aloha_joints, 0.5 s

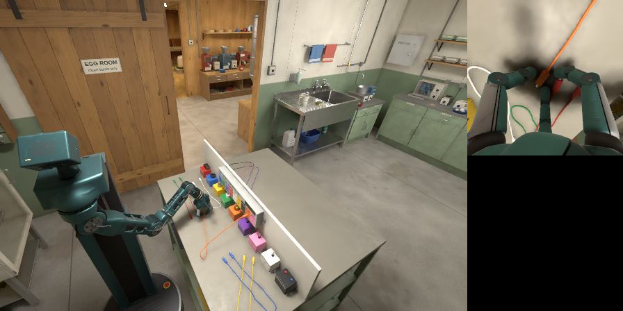R joints -111 34 83 -23 -85 -147, -70 505 875, 0 0 -100, -29 -96 0, 36, tips 0 -26 152, 23 13 152, -23 13 152. Torso joints 644. Base. Camera 814 205 1943, -72 42 -56, 48 87 3
[-1.941, 0.599, 1.453, -0.408, -1.477, -2.562, 0.24, 0.000, -0.026, 0.152, 0.023, 0.013, 0.152, -0.023, 0.013, 0.152, 0.644, 0.000, 0.000, 0.000]

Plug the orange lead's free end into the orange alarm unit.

[-1.941, 0.596, 1.448, -0.408, -1.469, -2.558, 0.14, 0.000, -0.020, 0.150, 0.015, 0.009, 0.149, -0.015, 0.009, 0.149, 0.644, 0.000, 0.000, 0.000]
